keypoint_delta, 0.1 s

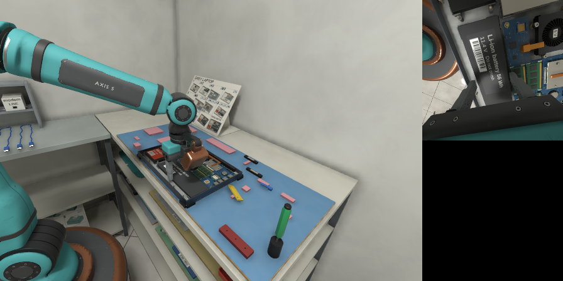R -84 386 546, 0 100 0, 76 0 65, 73. Camera 431, 2 43 90, 100 -5 0

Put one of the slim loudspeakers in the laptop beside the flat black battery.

R515485505507501492498501502
